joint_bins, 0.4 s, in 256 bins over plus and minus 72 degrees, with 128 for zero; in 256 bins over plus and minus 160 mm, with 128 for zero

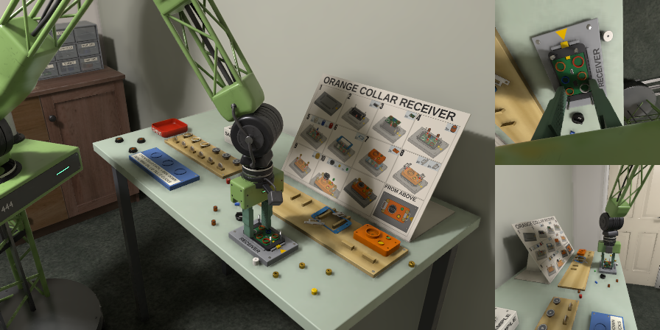R joints -1 41 108 0 30 -147, 824 16 842, 0 0 -100, -52 -86 0, 40. Torso joints 589. Camera 1069 -729 1410, -30 84 -46, 94 33 -1

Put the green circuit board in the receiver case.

128 128 128 127 128 129 135 128
